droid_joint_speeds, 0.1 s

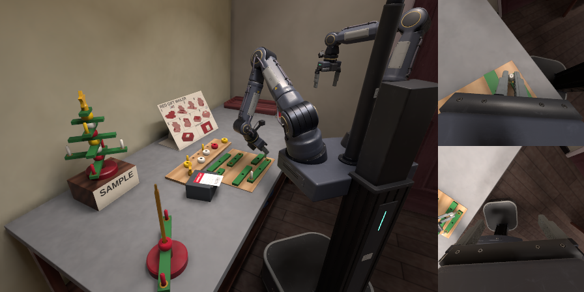R joints -10 11 9 98 -21 79 24, 407 -181 376, 0 0 -100, 0 -100 0, 110. L joints -8 58 -50 126 82 64 -6, 324 187 71, 10 -66 -74, -99 -14 -1, 11. Torso joints 576. Base. Camera -653 719 656, 86 -24 -45, -28 -96 -1

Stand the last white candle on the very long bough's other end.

[0.00, 0.00, 0.00, 0.00, 0.00, 0.00, 0.00, 0.00, 0.07, 0.11, 0.10, 0.01, 0.14, -0.04, -0.14, 1.00, 0.000, 0.000, 0.000, 0.00]
